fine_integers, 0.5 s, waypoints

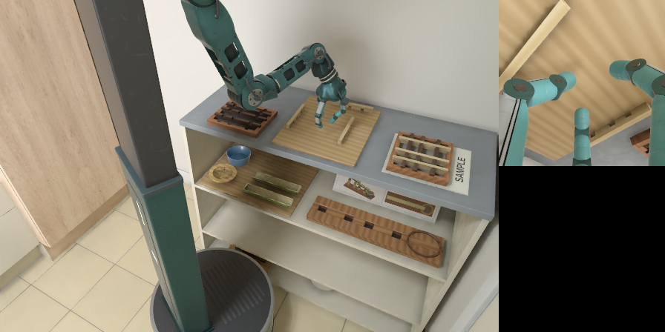R 519 -24 72, 0 1 -100, -70 71 0, 49, tips 0 -16 152, 35 20 153, -36 21 153. Base. Camera -279 -787 756, 40 65 -64, 84 -54 -2
51903,-2394,7215,-11943,29020,72,4885,0,-1615,15222,3542,2045,15284,-3562,2056,15275,0,0,0

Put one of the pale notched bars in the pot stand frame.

56753,-7792,5897,-7942,30342,-85,4858,0,-1639,15180,3539,2001,15282,-3558,2012,15273,-17,-1,3
